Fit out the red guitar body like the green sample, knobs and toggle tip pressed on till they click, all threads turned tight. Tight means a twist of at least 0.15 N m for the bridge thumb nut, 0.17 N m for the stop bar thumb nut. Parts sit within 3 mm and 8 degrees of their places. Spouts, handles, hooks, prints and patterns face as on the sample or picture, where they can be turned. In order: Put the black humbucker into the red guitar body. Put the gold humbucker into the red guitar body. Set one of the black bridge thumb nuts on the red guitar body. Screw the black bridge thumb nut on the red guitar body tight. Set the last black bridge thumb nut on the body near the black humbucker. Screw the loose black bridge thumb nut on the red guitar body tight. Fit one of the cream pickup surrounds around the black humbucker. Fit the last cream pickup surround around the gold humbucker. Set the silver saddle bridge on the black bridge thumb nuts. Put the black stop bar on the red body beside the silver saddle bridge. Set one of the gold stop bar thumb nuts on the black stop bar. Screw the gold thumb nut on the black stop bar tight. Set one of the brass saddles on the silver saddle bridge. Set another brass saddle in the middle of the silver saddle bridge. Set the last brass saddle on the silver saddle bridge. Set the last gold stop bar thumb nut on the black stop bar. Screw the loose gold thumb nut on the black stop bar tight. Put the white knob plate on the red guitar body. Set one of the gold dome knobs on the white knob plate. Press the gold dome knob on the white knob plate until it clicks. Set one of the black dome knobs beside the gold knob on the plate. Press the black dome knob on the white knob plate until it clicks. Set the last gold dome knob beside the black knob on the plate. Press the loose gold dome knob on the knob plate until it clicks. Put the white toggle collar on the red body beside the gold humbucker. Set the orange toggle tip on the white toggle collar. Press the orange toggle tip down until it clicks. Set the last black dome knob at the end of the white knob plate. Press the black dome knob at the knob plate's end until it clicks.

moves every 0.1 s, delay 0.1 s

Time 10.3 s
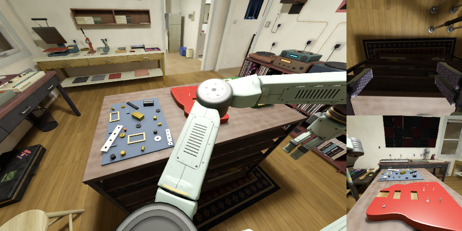C541 R618592311500600500405500468120e530547323 E481541

hold
R500497500
R500493500
R500490500
R500490500
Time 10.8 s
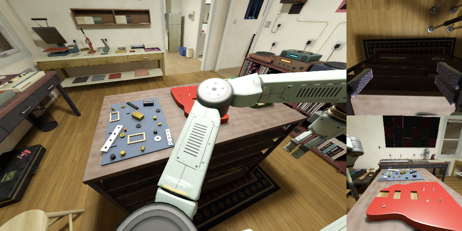C541 R618590311500600500405500468120e530546323 E481541

R500493500
hold
hold
hold
B501498500
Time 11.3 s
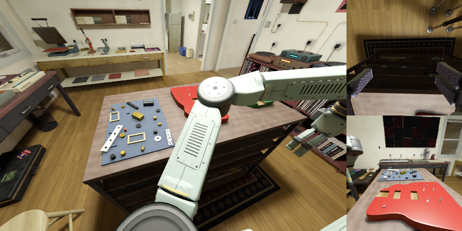C541 R618587311500600500405500468120e531545322 E481541

B505492500
B511484500
R501501501 B517476500
B521470499
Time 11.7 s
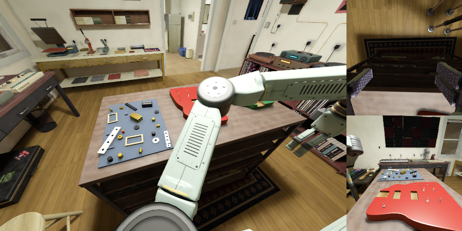C541 R618587311500600500405500468120e530545321 E481541

B524465499
B526462500
B527460500
B528459500
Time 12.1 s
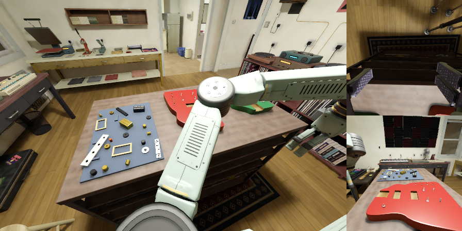C541 R618587311500600500405500468120e529545320 E481541

B526461499
B524465499
B521470499
B516477500
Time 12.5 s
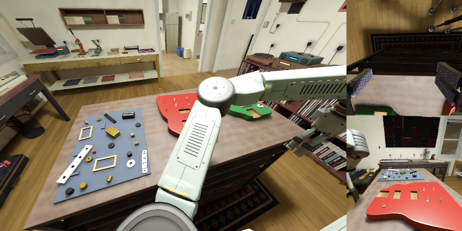C541 R618587311500600500405500468120e529545320 E481541

B511484500
B506491500
hold
hold
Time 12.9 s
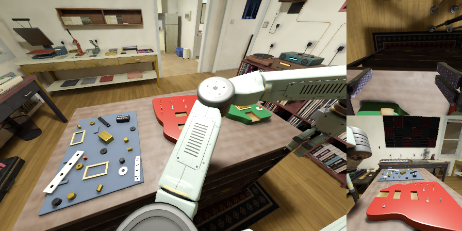C541 R618587311500600500405500468120e531545322 E481541

hold
E510503
E535510
E567518
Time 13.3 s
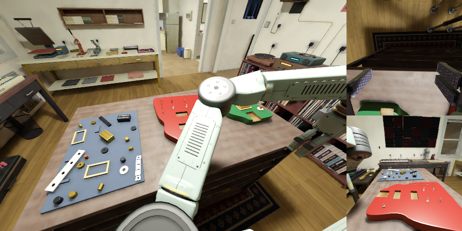C541 R620587309500600500405500470120e532545322 E482541

E590524
E593525
E572520
hold
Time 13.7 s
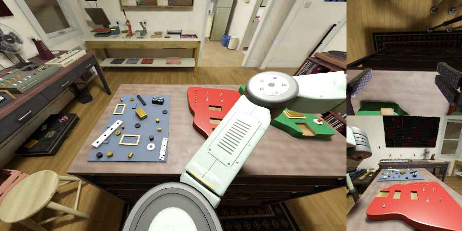C547 R639585265500600500400500504120e561543307 E502546

hold
hold
hold
hold
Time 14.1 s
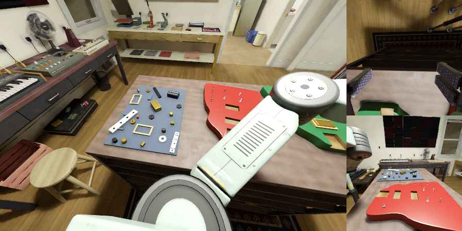C548 R642585251500600500401500514120e569543300 E508548

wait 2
R497500503500499500500
R492500508500498500500
R482500518500495500500
R473500527500492500500
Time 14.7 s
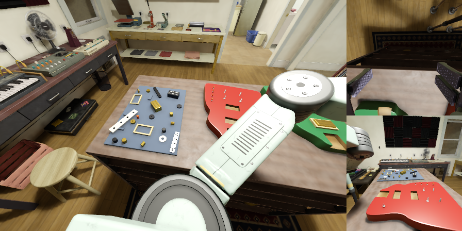C548 R640585253500600500401500512120e567542302 E508548

R467500534500491500500
R463500537500490500460
R462500538500490501460
R462500538500490501460
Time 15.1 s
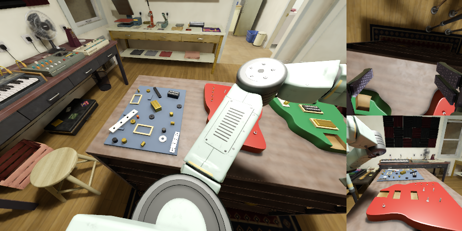C548 R626585267501600500400501498117e554541315 E508548

R463500538500489501460
R462500538500489501460
R462500539500489501460
R463500538500490501460
